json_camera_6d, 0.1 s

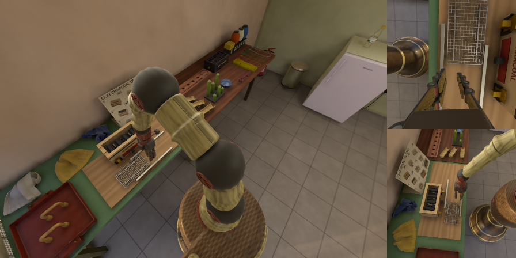R -270 166 949, -8 64 76, -81 -48 32, 27. Base. Camera 953, 0 -58 -82
{"arm": {"position": [-0.270, 0.166, 0.949], "rotation": [-0.577, 0.595, -0.560, -0.813, -0.484, 0.323], "gripper": 0.027}, "base": [0.000, 0.000, 0.000]}

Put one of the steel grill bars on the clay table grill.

{"arm": {"position": [-0.249, 0.170, 0.933], "rotation": [-0.619, 0.519, -0.589, -0.776, -0.518, 0.359], "gripper": 0.027}, "base": [0.000, 0.000, 0.000]}
